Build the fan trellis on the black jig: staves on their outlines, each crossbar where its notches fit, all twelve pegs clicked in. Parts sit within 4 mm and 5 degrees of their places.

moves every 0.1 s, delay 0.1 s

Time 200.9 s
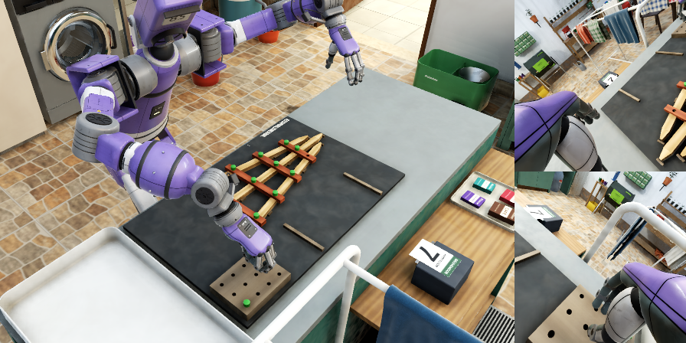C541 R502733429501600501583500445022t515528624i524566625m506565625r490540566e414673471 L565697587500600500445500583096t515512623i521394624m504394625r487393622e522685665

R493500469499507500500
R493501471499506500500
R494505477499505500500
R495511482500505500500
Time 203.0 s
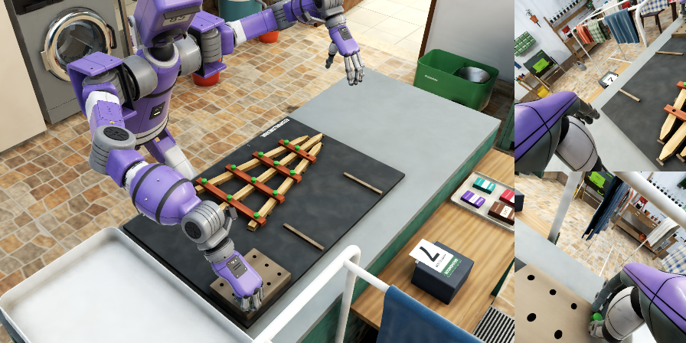C541 R498741412500600500575500434010t515533625i524559625m506557626r490540566e420682471 L565697587500600500445500583096t515512623i521394624m504394625r487393622e522685665

Ri500495500m500501499
Ri500493500
Rt500502499i500497499m499498499
Rt501510497i499496498m500495498r500500499
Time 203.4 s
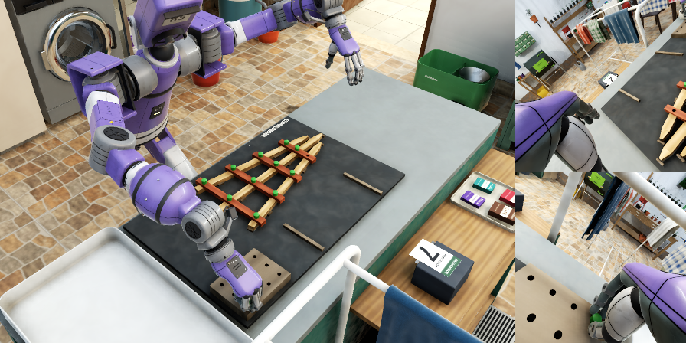C541 R498741412500600500575500434010t515531624i524554626m506558625r490540566e420682471 L565697587500600500445500583096t515512623i521394624m504394625r487393622e522685665

Rt501517495i498493496m500492497r500500497
R500499500t502520493i497491496m500491496
R500492500t501516495i498492497m499492497r500500497
R501483501t501512496i498494497m499493497r500500497
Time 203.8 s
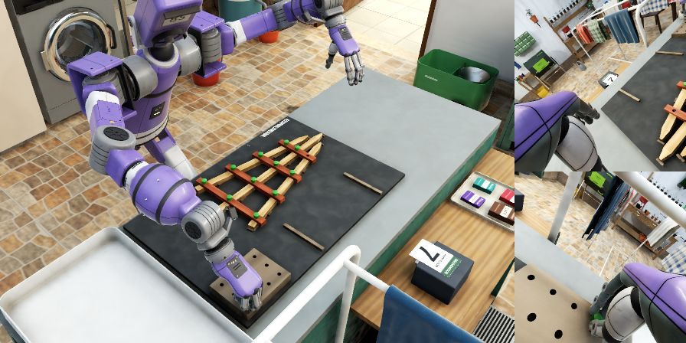C541 R498740412500600500575500434006t515534624i524554625m507556625r490540563e420681471 L565697587500600500445500583096t515512623i521394624m504394625r487393622e522685665

R501475504500498500500e497484501
R503472510500496500500i498494498r500500497
R508480523500493500500i499494498
R513492537500491500500r500501497
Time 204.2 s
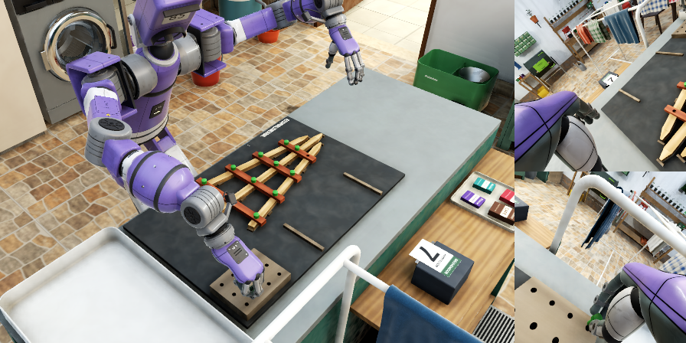C541 R500731417500600500579500439006t515534624i523555625m506556625r490540559e418675471 L565697587500600500445500583096t515512623i521394624m504394625r487393622e522684665

R516497547500489500500
R517499552500489499500t501514495i498493497m500492496r500501498e494485501
R518499554501489499500t501516495i498492497r500501498
R518500554501488500500t501518494m499490495
